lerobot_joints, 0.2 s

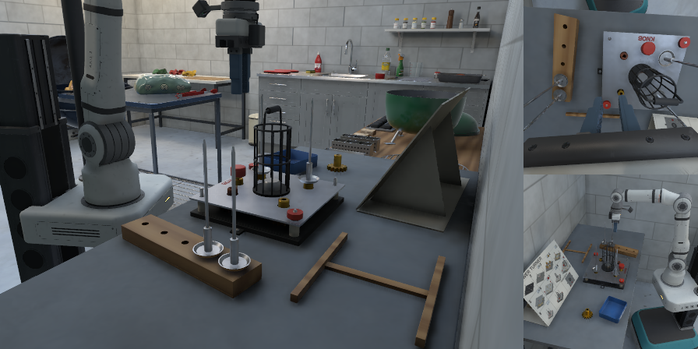R joints 26 3 95 0 83 -10, 445 -189 279, 0 -1 -100, 28 96 -1, 22. Torso joints 377. Base. Camera 565 -950 356, -9 94 -31, 99 10 1
{"j1.pos": 26.0, "j2.pos": 2.7, "j3.pos": 94.7, "j4.pos": -0.3, "j5.pos": 82.5, "j6.pos": -9.9, "grip.pos": 20, "t1.pos": 376.8, "forward.pos": 0.0, "left.pos": 0.0, "turn_left.pos": 0.0}

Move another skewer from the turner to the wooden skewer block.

{"j1.pos": 17.9, "j2.pos": 0.7, "j3.pos": 95.9, "j4.pos": 0.1, "j5.pos": 83.5, "j6.pos": -1.9, "grip.pos": 20, "t1.pos": 376.8, "forward.pos": 0.0, "left.pos": 0.0, "turn_left.pos": 0.0}
